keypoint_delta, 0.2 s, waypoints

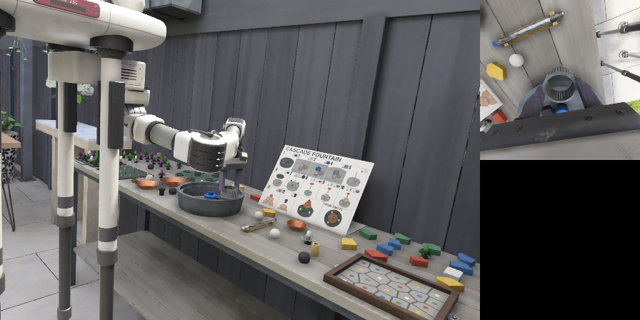R -6 321 1220, 0 100 0, -76 0 -65, 60. Base. Camera 446, 2 17 98, 99 -11 0

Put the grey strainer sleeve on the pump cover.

R472501549496500498504500502 B500500500
